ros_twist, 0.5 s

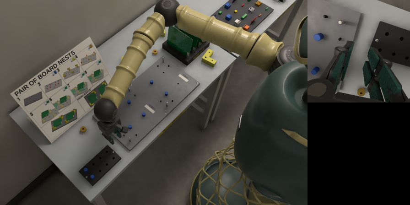R 694 94 72, -1 0 -100, 47 88 -1, 31. Base. Camera 379 590 1317, 13 -49 -86, -97 -26 0

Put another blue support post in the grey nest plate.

twist: {linear: {x: 0.056, y: 0.262, z: -0.003}, angular: {x: 0.00, y: 0.00, z: 0.00}}
gripper: {position: 0.031}
cmd_vel: {linear: {x: 0.000, y: 0.000}, angular: {z: 0.000}}
